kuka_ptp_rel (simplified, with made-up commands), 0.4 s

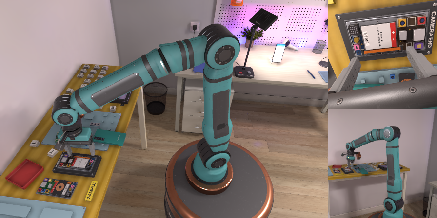R joints -33 3 110 2 67 105, 562 330 47, -1 3 -100, 95 30 0, 83. Camera 63 769 809, 24 -70 -67, -95 -32 0

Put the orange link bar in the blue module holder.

PTP_REL {A1 -0.19, A2 0.06, A3 0.05, A4 -0.49, A5 -0.11, A6 2.63}
